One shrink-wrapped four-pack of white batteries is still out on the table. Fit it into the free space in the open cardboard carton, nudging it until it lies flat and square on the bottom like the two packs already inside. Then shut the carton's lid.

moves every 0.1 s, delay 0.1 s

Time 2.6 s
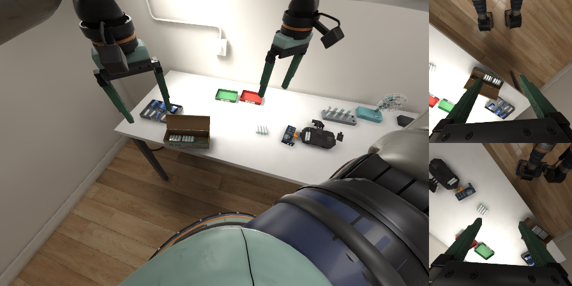C553 R544566349500600500412500453080e600508305 L460560319500600500412500453080e412519269

hold
R501501501
R505503504501503500500
R512508509503506500500
R519514515505510500500
R526520520506513499500e512513495
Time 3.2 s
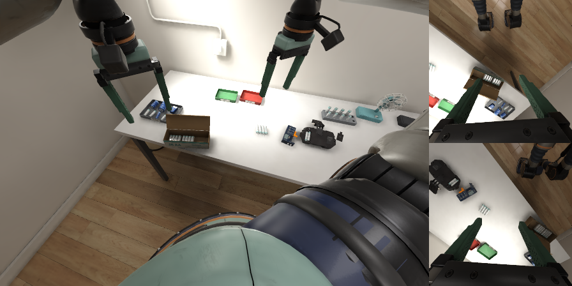C553 R546568351500600502410501457080e602510305 L460560319500600500412500453080e412519269

R530526522507516499500e513516494
R533532523508517499500e515522494
R534538522509517499500e515528495
R532543521509516498500
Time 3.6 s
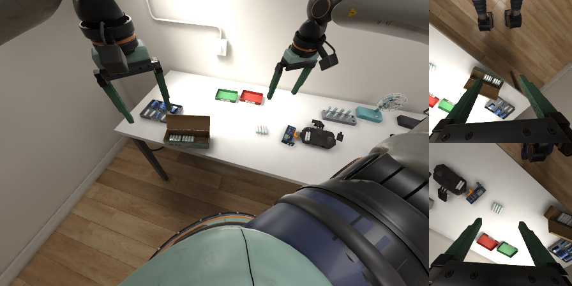C553 R558579360502599512402505479080e607518303 L460560319500600500412500453080e412519270

R526547518509515499500
R518548515509513499500e509536499
R509548513508510500500e506537501
R501547510508507501500e503535503
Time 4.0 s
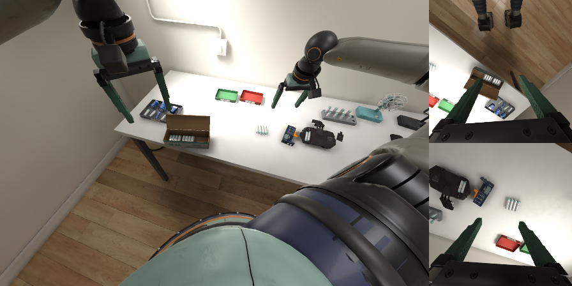C553 R569599368507597524400507502080e613533301 L460560319500600500412500453080e412519269

R493543508508504501500
R486537507507502501500
R484532504506501501500
R483526503506499502500e496517504
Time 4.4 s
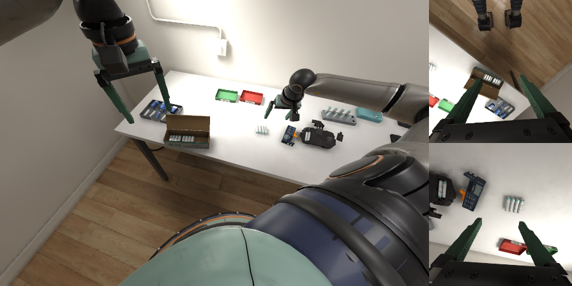C553 R566618372507594534401504509080e613548303 L460560319500600500412500453080e412519270

R484517502504498502500e496511504
R488510501503499501500e497508503
R495506500
R498502500
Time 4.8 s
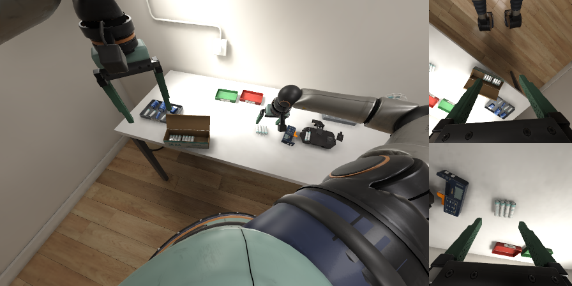C553 R559626373504591540400501508080e611554304 L460560319500600500412500453080e412519269

R500500500500500501500
hold
hold
hold
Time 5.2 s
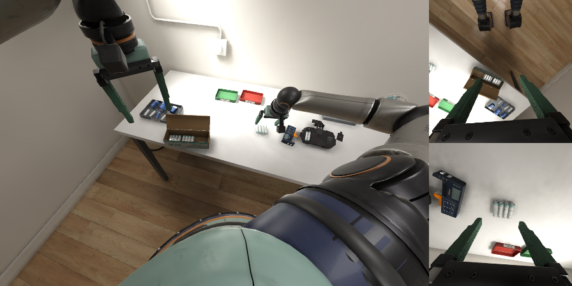C553 R559626373503591541400500508080e611554304 L460560319500600500412500453080e412519269

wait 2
R498515505500499500500
R496529509
R496529507
R498520503
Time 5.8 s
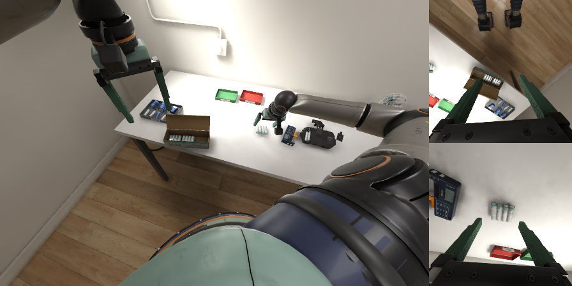C553 R558632375503591540400500507080e609559305 L460560319500600500412500453080e412519269

R500513500
R501508500
R500504500
hold
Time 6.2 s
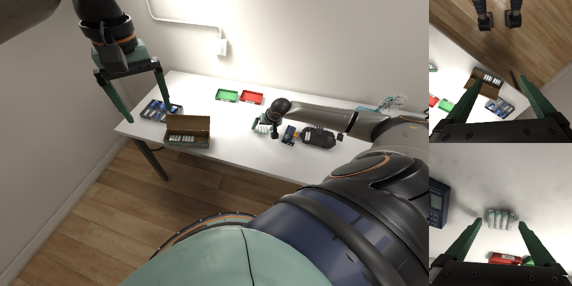C553 R558639376503591541400500507080e608563306 L460560319500600500412500453080e412519269

hold
R500500500500499500474
hold
hold
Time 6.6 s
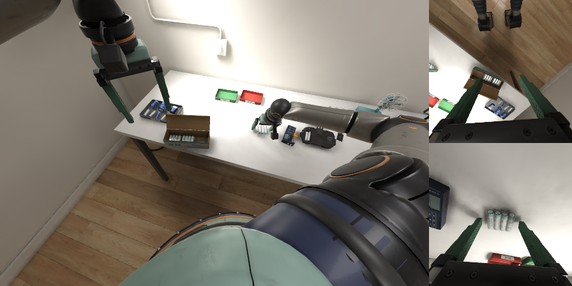C553 R557639376502591541400500506075e607564306 L460560319500600500412500453080e412519269

hold
hold
hold
hold
R500500500500500500496
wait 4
R500489500499500500490
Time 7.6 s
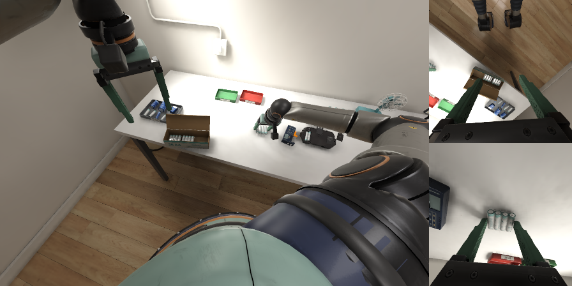C553 R558639376502591541400500506058e608564306 L460560319500600500412500453080e412519269

R500475500
R499459500499500500500
R499450499498500500500
R496446498497500500500
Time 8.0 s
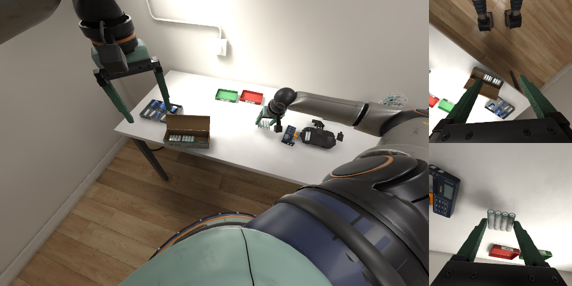C553 R557626376502592539400500506057e609559306 L460560319500600500412500453080e412519269

R491449497497500500500
R476460494496500501500
R460474490495499501500
R451487489495499500500
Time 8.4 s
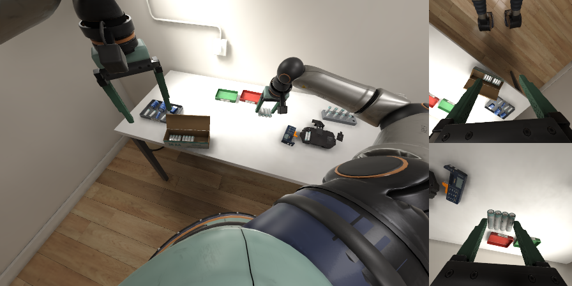C553 R550607374502594534400500506057e607557309 L460560319500600500412500453080e412519270

R448497488496500499500
R447501488496500500500
R445501488496500501500e458510525
R447500489496500501500e462496524
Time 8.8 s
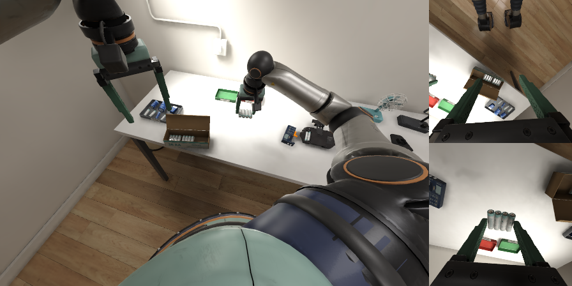C553 R527605368502596528400500506057e590569320 L460560319500600500412500453080e412519269

R447500488496500501500e462489523
R447500488495500500500e461486521
R447500488495500501500e458483519
R447500488496500501500e459483515
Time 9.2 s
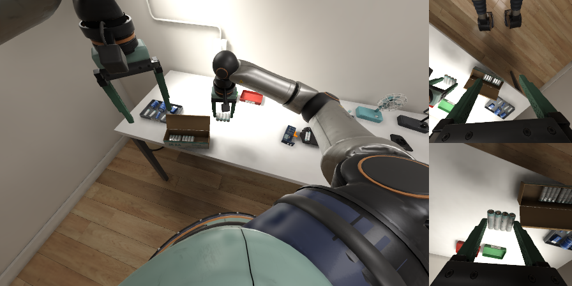C553 R504605363502598521400501506057e572566331 L460560319500600500412500453080e412519269

R448503488496499501500e456491510
R457516490495499501500e462505503
R467530492495500501500e471511499
R483534496496500501500e485513497
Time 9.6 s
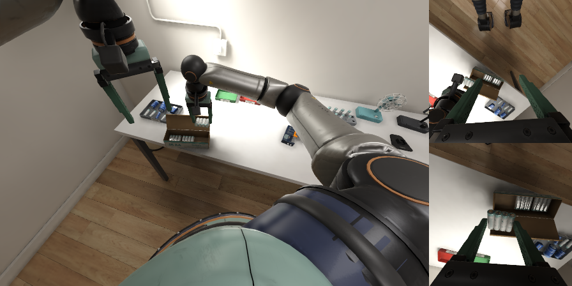C553 R484610358501599514400501505057e554563335 L460560319500600500412500453080e412519270

R495529498497500501500
R500518499
hold
hold
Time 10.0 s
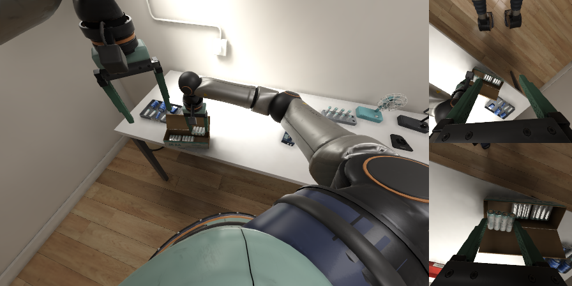C553 R481620356500599510400500505057e550567334 L460560319500600500412500453080e412519269

hold
hold
R499504499
R497509497500499500500
R498515498
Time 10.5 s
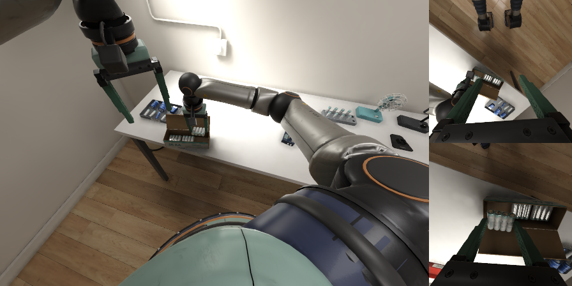C553 R480622356500599510400500505057e550568334 L460560319500600500412500453080e412519269

R499518499
R501518499
R501516500
R502514500
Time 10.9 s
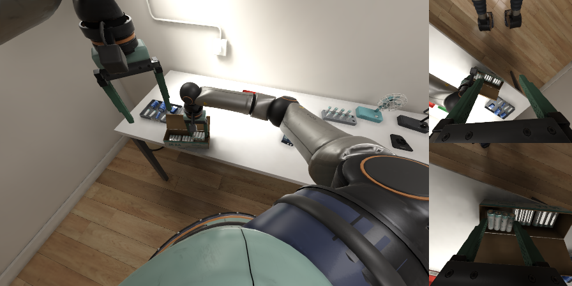C553 R480629356500599510400500504057e550570333 L460560319500600500412500453080e412519269

R502512500
R501510500
R500508500
R499506500
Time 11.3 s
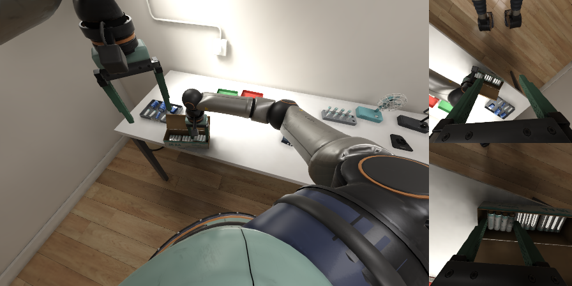C553 R481634356500599510400500505057e550573332 L460560319500600500412500453080e412519269

R499504500
hold
R500500500
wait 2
R499500500500500500510
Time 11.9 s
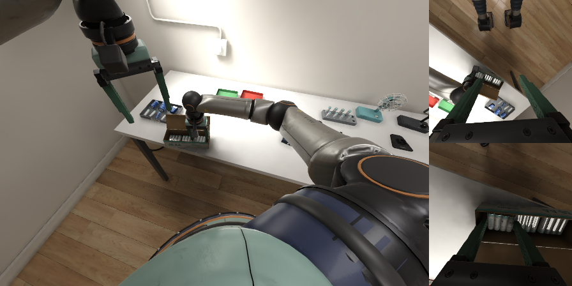C553 R480636356500599510400500504057e550573331 L460560319500600500412500453080e412519269

R498500500500500500504
R498498500
R499495500
R499486500
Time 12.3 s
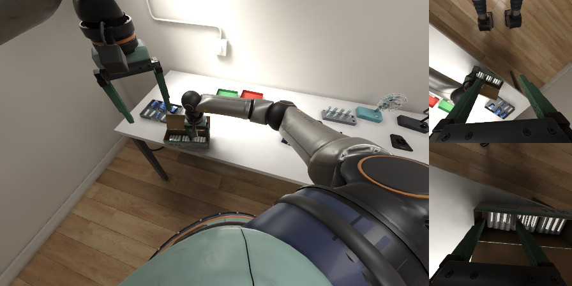C553 R480635356500599510400500504067e549573331 L460560319500600500412500453080e412519269

R499477500
R499472499
R499471499
R500477499
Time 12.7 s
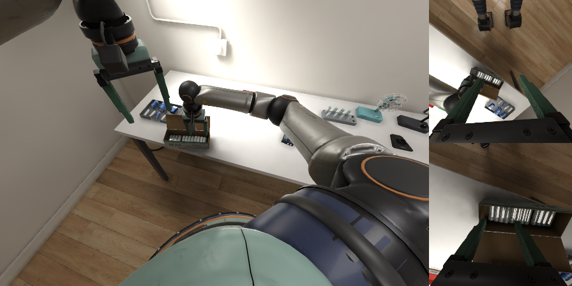C553 R479625356500599510400500504061e549570333 L460560319500600500412500453080e412519269

R500484499
R500492500
hold
R500500500
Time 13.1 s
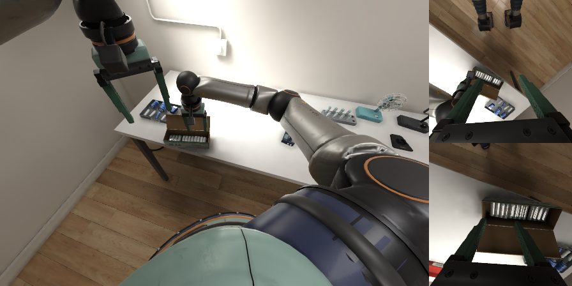C553 R479619356500599510400500505061e549566334 L460560319500600500412500453080e412519270

hold
R499499501
R497493507499500500500
R496486516497500500500
R494479525496500501500
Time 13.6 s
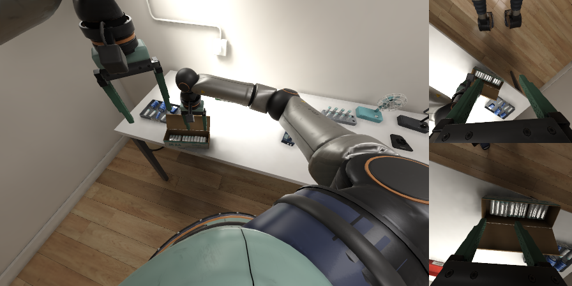C553 R478617358501600509400500504061e548566334 L460560319500600500412500453080e412519269

R492476532495500501500
R492482536495500501500
R494492536496500501500
R497506526498500500500
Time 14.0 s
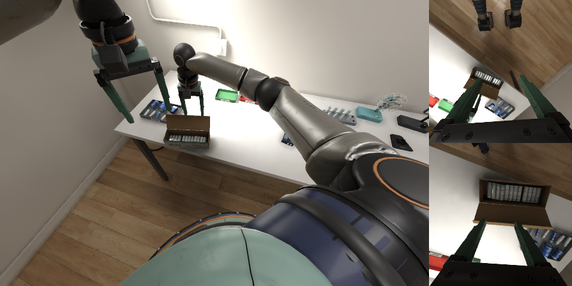C553 R476609372500600502400500505061e539558335 L460560319500600500412500453080e412519270

R499518516499500500500
R499523506
R500522500
R500510493
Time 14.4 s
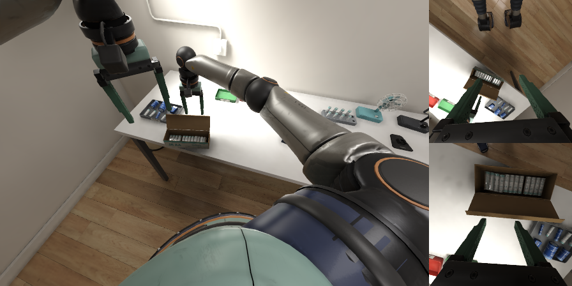C553 R475616378500600499400500504061e531557334 L460560319500600500412500453080e412519269

R500498487
R499491483
R499491481e511506501
R499493477
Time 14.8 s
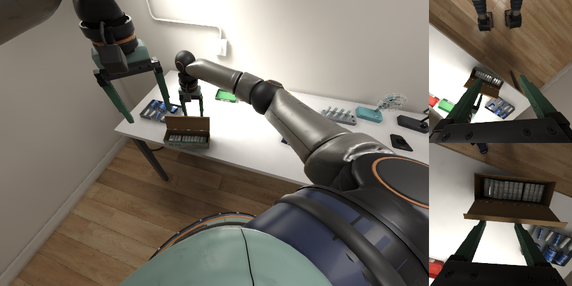C553 R474615372500600500400500504061e535560334 L460560319500600500412500453080e412519269

R498496474500500499500
R499501473
R499507476
R499513479
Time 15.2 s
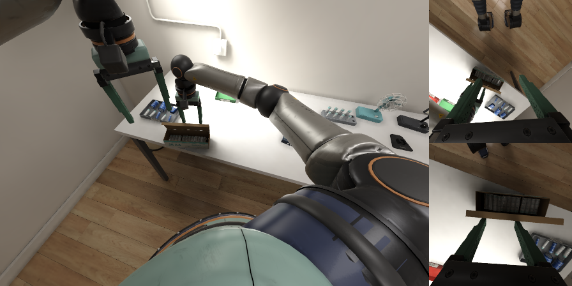C553 R474615361500600500400500505061e540563334 L460560319500600500412500453080e412519270

R499517481
R499519485
R499521489
R500519493
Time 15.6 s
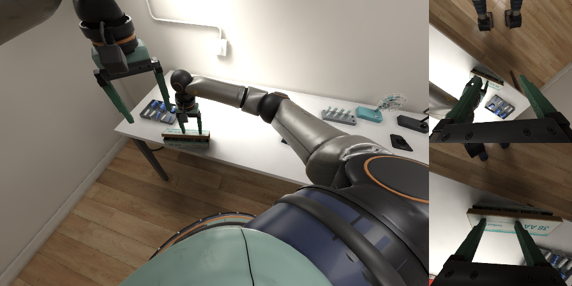C553 R474622353500600500400500505061e542567333 L460560319500600500412500453080e412519269

R500514497
R500508499
R500505500
R500503500
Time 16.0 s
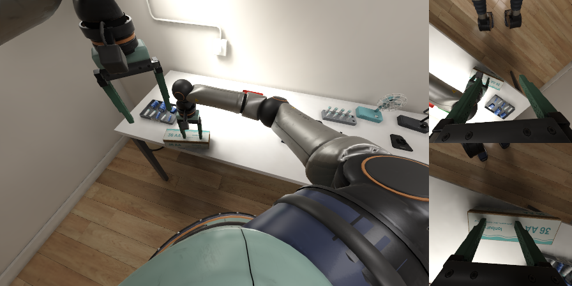C553 R474628351500600500400500504061e543570332 L460560319500600500412500453080e412519269

hold
hold
R500490500
R500479499500500500519
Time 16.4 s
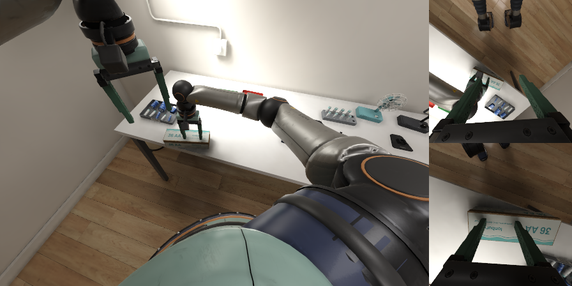C553 R474628351500600500400500504061e543571332 L460560319500600500412500453080e412519269

R499466493
R499459487
R499460487e500480506
R499465490e499474507
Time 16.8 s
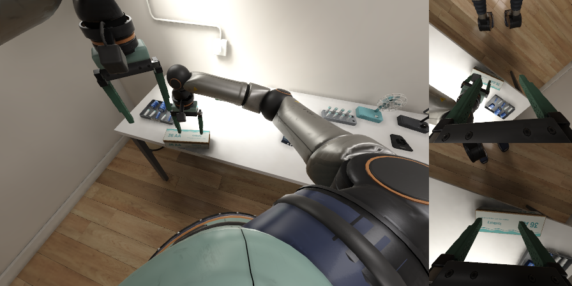C553 R473613348500600500400500505080e543566334 L460560319500600500412500453080e412519270

R500475494e500479505
R500485496e500486503
R500494498
hold
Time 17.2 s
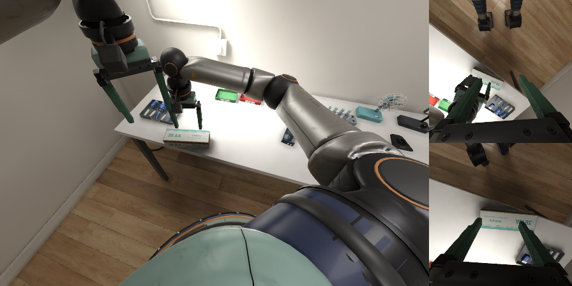C553 R473603345500600500400500505080e543557336 L460560319500600500412500453080e412518269

hold
hold
hold
hold
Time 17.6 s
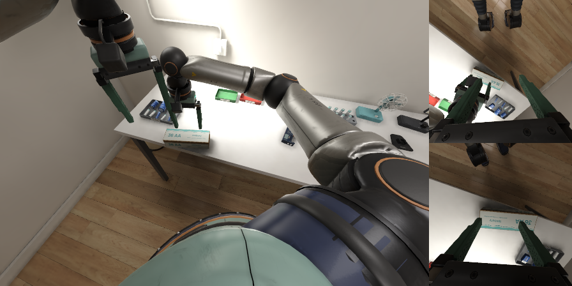C553 R473603345500600500400500505080e543556336 L460559319500600501412501453080e412518269

hold
hold
hold
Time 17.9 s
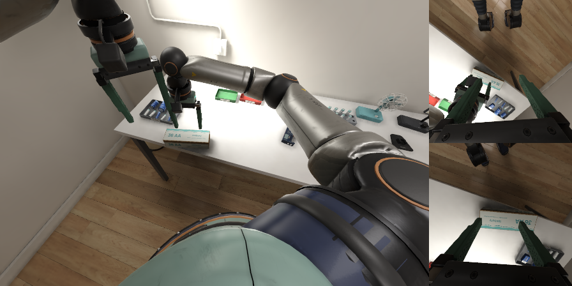C553 R473603345500600500400500505080e543556336 L460560319501600501412501453080e412518269

hold
hold
hold
hold
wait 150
done
